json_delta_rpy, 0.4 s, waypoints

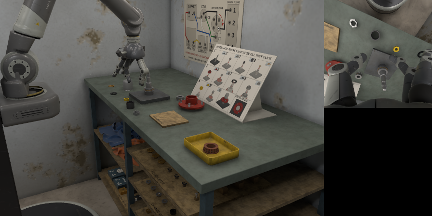R 547 69 128, 0 0 -100, -26 97 0, 63, tips 0 -44 175, 30 122 160, 0 42 178, -30 124 157. Base. Camera -48 -1168 484, 48 80 -35, 85 -52 -1

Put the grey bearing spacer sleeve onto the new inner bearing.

{"arm": {"position": {"x": -42.5, "y": -23.3, "z": -65.3}, "rotation": {"roll": 0.1, "pitch": -0.1, "yaw": 11.1}, "thumb": {"thumb_x": 0.0, "thumb_y": 1.3, "thumb_z": 0.5}, "index": {"index_x": 0.0, "index_y": 2.8, "index_z": -2.7}, "middle": {"middle_x": 0.0, "middle_y": -1.6, "middle_z": 0.0}, "ring": {"ring_x": 0.0, "ring_y": -0.5, "ring_z": 0.6}}}
